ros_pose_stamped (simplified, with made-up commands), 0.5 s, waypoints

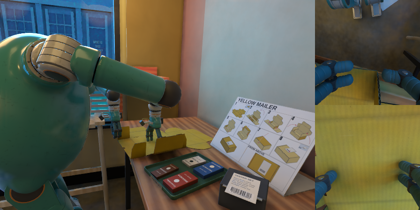R 459 -61 18, 0 1 -100, 13 99 1, 100, tips 0 -59 145, 12 58 146, -12 58 146. L 304 94 27, -2 -14 -99, 14 98 -14, 40, tips 0 29 130, 12 -28 131, -12 -28 131. Base. Camera -39 -792 401, 56 80 -20, 82 -57 3
right_pose: {position: {x: 0.4586, y: -0.0608, z: 0.0181}, orientation: {x: 0.067, y: 0.998, z: 0.004, w: 0.001}}
right_gripper: {position: 0.1004}
right_thumb: {thumb_x: 0.0000, thumb_y: -0.0593, thumb_z: 0.1451}
right_index: {index_x: 0.0115, index_y: 0.0581, index_z: 0.1463}
right_middle: {middle_x: -0.0115, middle_y: 0.0583, middle_z: 0.1461}
left_pose: {position: {x: 0.3044, y: 0.0939, z: 0.0273}, orientation: {x: -0.070, y: -0.995, z: 0.068, w: 0.004}}
left_gripper: {position: 0.0404}
left_thumb: {thumb_x: 0.0000, thumb_y: 0.0293, thumb_z: 0.1299}
left_index: {index_x: 0.0115, index_y: -0.0281, index_z: 0.1308}
left_middle: {middle_x: -0.0115, middle_y: -0.0283, middle_z: 0.1308}
base: {forward: 0.0000, left: 0.0000, turn_left: 0.000}

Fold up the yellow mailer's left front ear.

right_pose: {position: {x: 0.4579, y: -0.0611, z: 0.0026}, orientation: {x: 0.069, y: 0.998, z: -0.002, w: 0.001}}
right_gripper: {position: 0.0986}
right_thumb: {thumb_x: 0.0000, thumb_y: -0.0542, thumb_z: 0.1471}
right_index: {index_x: 0.0115, index_y: 0.0648, index_z: 0.1461}
right_middle: {middle_x: -0.0115, middle_y: 0.0579, middle_z: 0.1461}
left_pose: {position: {x: 0.3411, y: 0.0696, z: 0.0645}, orientation: {x: -0.069, y: -0.992, z: 0.109, w: 0.009}}
left_gripper: {position: 0.0410}
left_thumb: {thumb_x: 0.0000, thumb_y: 0.0292, thumb_z: 0.1300}
left_index: {index_x: 0.0115, index_y: -0.0277, index_z: 0.1310}
left_middle: {middle_x: -0.0115, middle_y: -0.0281, middle_z: 0.1311}
base: {forward: 0.0000, left: -0.0001, turn_left: 0.000}
